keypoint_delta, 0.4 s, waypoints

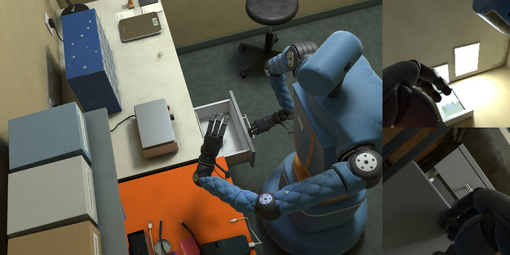R 153 1830 1119, -54 84 6, -80 -49 -35, 28, tips 17 23 123, 26 71 125, 6 64 123, -13 40 67. L -6 1243 814, 33 -1 94, -9 99 5, 60, tips 17 -9 123, 27 -85 124, 6 -85 125, -16 -85 121. Camera 1946, -9 84 54, 99 10 0

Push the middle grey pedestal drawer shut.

R382502459500496522497498501t500500500i500500500m500512503r500500500 L499500500500505500501496499t500500500i500500500m500500500r500499500
